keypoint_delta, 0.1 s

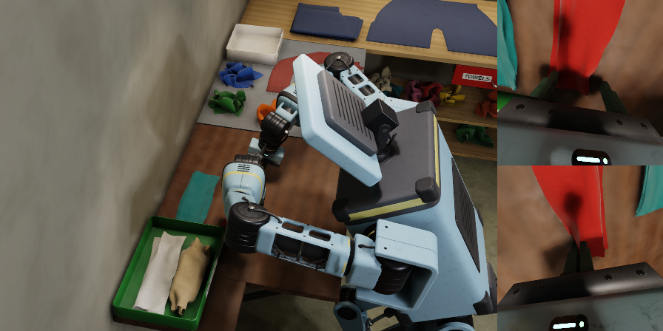R 66 1365 1492, -22 97 2, -95 -22 20, 4. L 23 1358 1288, -1 100 3, 98 1 -20, 79. Base. Camera 1387, 2 67 75, 100 -3 0

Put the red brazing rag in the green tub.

R500500500504501499496499501 L500501499 B500500500
